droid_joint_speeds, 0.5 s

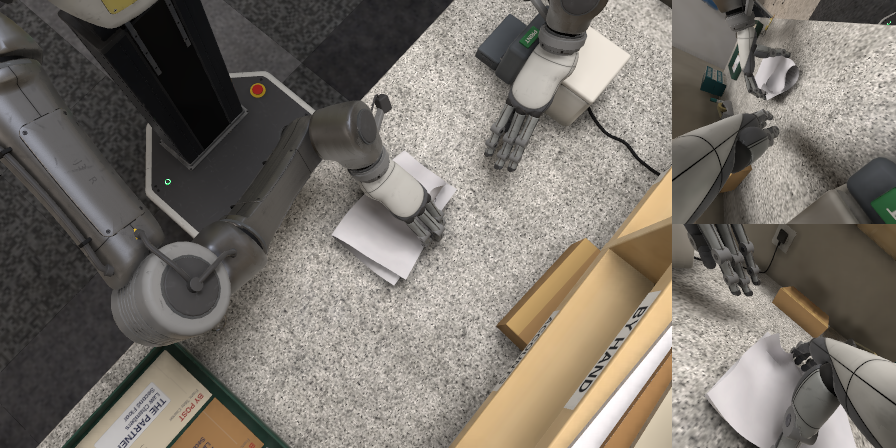R joints 67 26 -107 108 18 -77 118, 540 28 16, 3 0 -100, 100 5 3, 104, tips 7 -23 127, 25 126 126, 7 127 126, -12 122 126. L joints 84 65 -130 97 -15 6 57, 614 288 75, 37 21 -91, -4 98 21, 37, tips 30 -105 101, 29 -154 104, 5 -162 114, -19 -156 105. Torso joints 851. Camera 623 -233 953, -15 17 -97, 75 66 -1

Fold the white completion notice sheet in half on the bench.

[0.00, 0.00, 0.00, 0.02, 0.02, -0.02, -0.01, 0.00, -0.001, -0.009, -0.002, 0.000, 0.006, -0.006, 0.000, 0.004, -0.003, 0.000, 0.009, -0.006, 0.00, 0.00, 0.00, 0.00, 0.00, 0.00, 0.00, 0.64, 0.000, 0.000, 0.000, 0.000, 0.000, 0.000, 0.000, 0.000, 0.000, 0.000, 0.000, 0.000, 0.000]
